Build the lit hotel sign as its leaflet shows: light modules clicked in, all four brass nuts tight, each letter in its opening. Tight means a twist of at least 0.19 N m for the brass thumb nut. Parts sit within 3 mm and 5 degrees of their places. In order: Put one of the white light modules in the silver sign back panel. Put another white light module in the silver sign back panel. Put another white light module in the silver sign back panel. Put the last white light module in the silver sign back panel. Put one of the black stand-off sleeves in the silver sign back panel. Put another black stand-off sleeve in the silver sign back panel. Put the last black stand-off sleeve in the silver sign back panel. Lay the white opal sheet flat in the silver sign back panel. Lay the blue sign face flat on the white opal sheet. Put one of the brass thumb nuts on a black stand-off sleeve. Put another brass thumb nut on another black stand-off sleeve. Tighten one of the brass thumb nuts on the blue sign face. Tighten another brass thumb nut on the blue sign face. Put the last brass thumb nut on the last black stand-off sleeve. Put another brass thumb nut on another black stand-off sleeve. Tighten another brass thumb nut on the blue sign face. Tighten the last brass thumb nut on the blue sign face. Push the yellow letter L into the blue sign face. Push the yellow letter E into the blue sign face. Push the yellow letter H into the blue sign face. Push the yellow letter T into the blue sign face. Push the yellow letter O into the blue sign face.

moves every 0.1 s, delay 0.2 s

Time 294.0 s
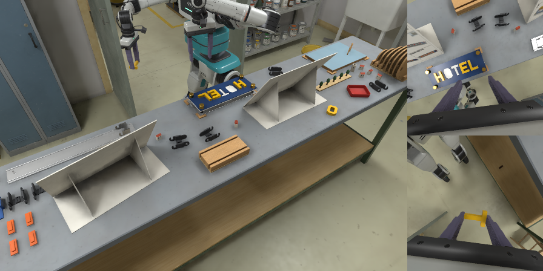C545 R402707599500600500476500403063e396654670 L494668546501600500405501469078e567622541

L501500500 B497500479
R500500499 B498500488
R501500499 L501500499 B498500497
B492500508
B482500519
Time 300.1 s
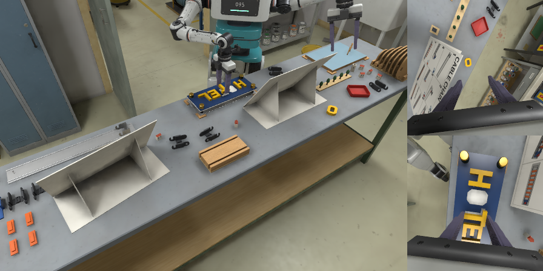C545 R525717554500600500552500415063e468659602 L656653535519593468592472472078e675617621

L508539486501467511500
L506542489502469511500
L504544491503470511500e495516483
L503545493503471511500
L502545494504472510500
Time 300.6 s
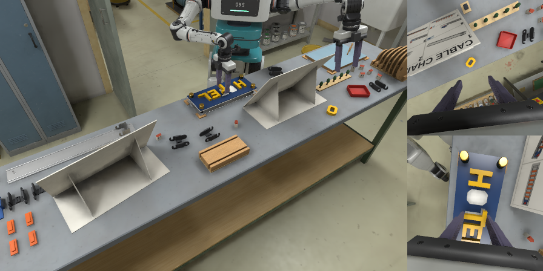C545 R525717554500600500552500415063e468659602 L661673527516597482594491534078e670618612

L501544496504473509500
L501543497504474508500
L501539498504476506500
L501534498503479505500
L500526498502483503500
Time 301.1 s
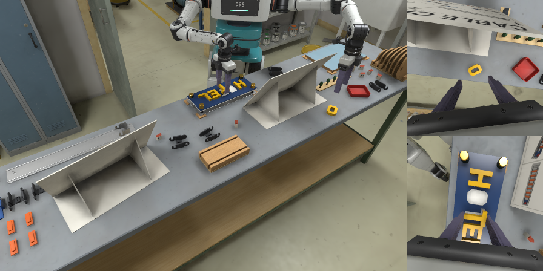C545 R525717554500600500552500415063e468659602 L662697525504600496564501577078e667628603

L501520500502488502500
L501511500501494501500
hold
hold
L500499500500500500500
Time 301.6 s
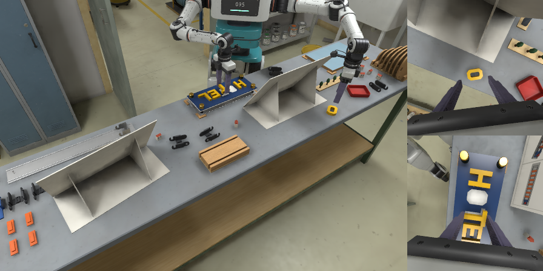C545 R525717554500600500552500415063e468659602 L663709524500600500545500589078e664633599

L500500500
R500501500 L499502500
R500503501 L499509500
R500506501 L500517500
R500509501 L501525500
R500509500 L501530500
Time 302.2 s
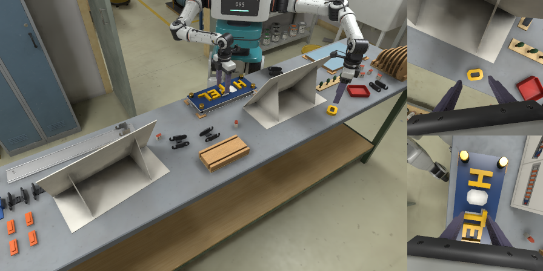C545 R525718554500600500552500415063e468660603 L663710524500600500545500589078e664634599

R500508500 L500532500
R500507500 L500530500
L500524500
L500517500
L500510500
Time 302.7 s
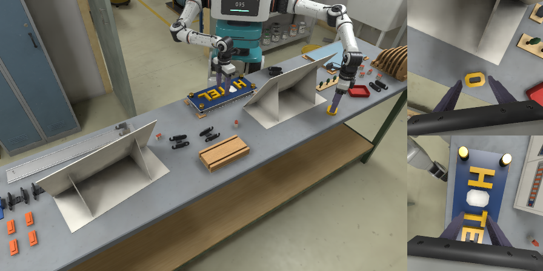C545 R525722554500600500552500415063e468662603 L663725524500600500545500589078e663640597

L500504500
hold
L500500500500500500473
hold
hold
hold
